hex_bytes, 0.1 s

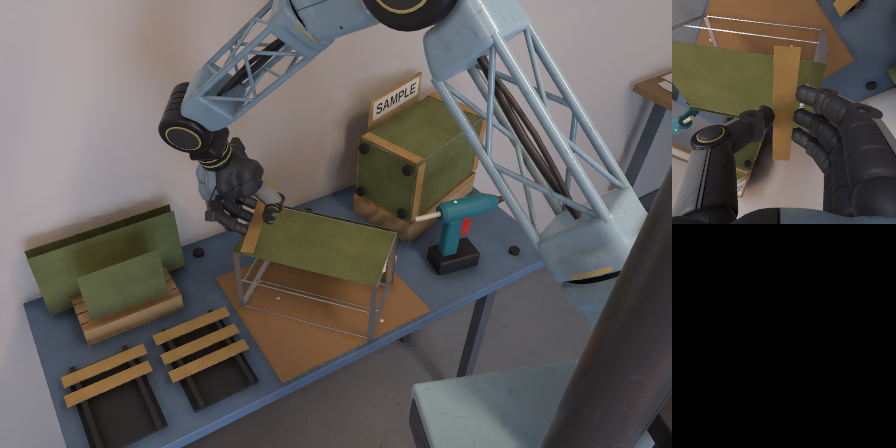R -133 750 891, 28 92 27, -93 20 30, 22, tips 0 -24 176, 30 21 178, 0 21 178, -30 21 178. Base. Camera 986, 2 65 76, 100 -3 0

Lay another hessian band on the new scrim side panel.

7958288967B0974813F3E800800800800800800800800800800800800800800800
